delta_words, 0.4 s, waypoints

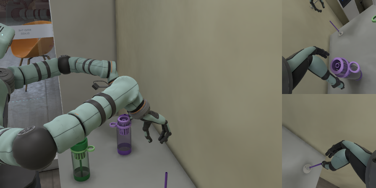R 50 516 762, 0 100 0, 99 0 16, 21, tips 13 24 103, 18 56 105, 3 58 105. L -67 607 1090, 5 100 -1, -74 4 67, 81, tips 13 14 101, 18 -86 105, 3 -87 105. Base. Camera 1606, 0 43 90, 100 -1 0

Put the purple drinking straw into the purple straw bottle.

R right 37 down 67 near 29 cw 3 open 3t500497501i500501500m500499500 L right 21 up 14 away 92 ccw 1 tipleft 2t500495502i500499500m500499500 B500500500
